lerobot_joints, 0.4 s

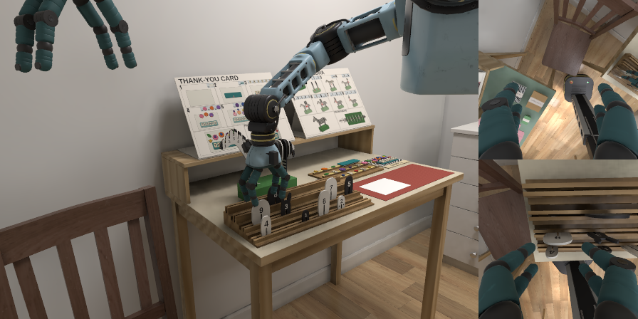R joints 80 29 -115 96 -103 62 14, 425 -100 112, -1 0 -100, -53 -85 0, 66, tips 19 -41 131, 19 42 131, -19 41 131, -19 -41 131. L joints 120 57 -107 89 -74 99 -59, 497 320 446, 0 0 -100, 0 -100 0, 112, tips 19 66 131, 19 -66 131, -19 -66 131, -19 66 131. Torso joints 848. Base. Camera 107 634 427, 45 -85 -26, -89 -45 -4
{"right_j1.pos": 80.4, "right_j2.pos": 28.9, "right_j3.pos": -115.0, "right_j4.pos": 96.2, "right_j5.pos": -102.7, "right_j6.pos": 61.7, "right_j7.pos": 14.0, "right_grip.pos": 60, "right_thumb_x.pos": 18.6, "right_thumb_y.pos": -40.9, "right_thumb_z.pos": 131.3, "right_index_x.pos": 18.6, "right_index_y.pos": 41.8, "right_index_z.pos": 130.8, "right_middle_x.pos": -18.6, "right_middle_y.pos": 40.7, "right_middle_z.pos": 131.2, "right_ring_x.pos": -18.6, "right_ring_y.pos": -40.5, "right_ring_z.pos": 131.3, "left_j1.pos": 120.0, "left_j2.pos": 56.9, "left_j3.pos": -107.0, "left_j4.pos": 89.2, "left_j5.pos": -74.1, "left_j6.pos": 98.6, "left_j7.pos": -58.9, "left_grip.pos": 100, "left_thumb_x.pos": 18.6, "left_thumb_y.pos": 66.1, "left_thumb_z.pos": 131.0, "left_index_x.pos": 18.6, "left_index_y.pos": -66.1, "left_index_z.pos": 131.0, "left_middle_x.pos": -18.6, "left_middle_y.pos": -66.1, "left_middle_z.pos": 131.0, "left_ring_x.pos": -18.6, "left_ring_y.pos": 66.1, "left_ring_z.pos": 131.0, "t1.pos": 848.0, "forward.pos": 0.0, "left.pos": 0.0, "turn_left.pos": 0.0}

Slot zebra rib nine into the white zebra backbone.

{"right_j1.pos": 78.1, "right_j2.pos": 26.7, "right_j3.pos": -117.0, "right_j4.pos": 92.4, "right_j5.pos": -103.5, "right_j6.pos": 58.7, "right_j7.pos": 13.7, "right_grip.pos": 59, "right_thumb_x.pos": 18.6, "right_thumb_y.pos": -40.7, "right_thumb_z.pos": 131.3, "right_index_x.pos": 18.6, "right_index_y.pos": 41.4, "right_index_z.pos": 130.8, "right_middle_x.pos": -18.6, "right_middle_y.pos": 40.7, "right_middle_z.pos": 131.2, "right_ring_x.pos": -18.6, "right_ring_y.pos": -40.8, "right_ring_z.pos": 131.3, "left_j1.pos": 119.9, "left_j2.pos": 56.9, "left_j3.pos": -107.1, "left_j4.pos": 89.2, "left_j5.pos": -74.1, "left_j6.pos": 98.5, "left_j7.pos": -58.9, "left_grip.pos": 100, "left_thumb_x.pos": 18.6, "left_thumb_y.pos": 66.1, "left_thumb_z.pos": 131.0, "left_index_x.pos": 18.6, "left_index_y.pos": -66.1, "left_index_z.pos": 131.0, "left_middle_x.pos": -18.6, "left_middle_y.pos": -66.1, "left_middle_z.pos": 131.0, "left_ring_x.pos": -18.6, "left_ring_y.pos": 66.1, "left_ring_z.pos": 131.0, "t1.pos": 848.7, "forward.pos": 0.0, "left.pos": 0.1, "turn_left.pos": 0.0}
